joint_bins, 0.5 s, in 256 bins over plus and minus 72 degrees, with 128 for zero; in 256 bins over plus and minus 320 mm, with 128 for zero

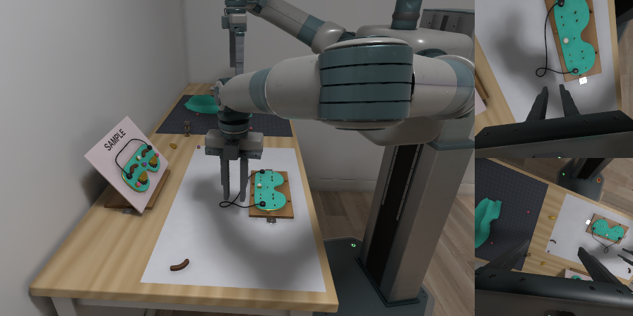R joints 120 49 -92 119 -62 98 -108, 469 -232 296, 0 0 -100, 0 100 0, 128. L joints 106 38 -112 117 -84 73 -34, 532 175 67, 0 0 -100, -95 33 0, 30. Torso joints 621. Base. Camera 621 823 516, -13 -88 -47, -99 15 0

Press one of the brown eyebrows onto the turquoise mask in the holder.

128 128 128 128 128 128 128 255 130 133 123 112 132 127 190 59 128 128 128 128
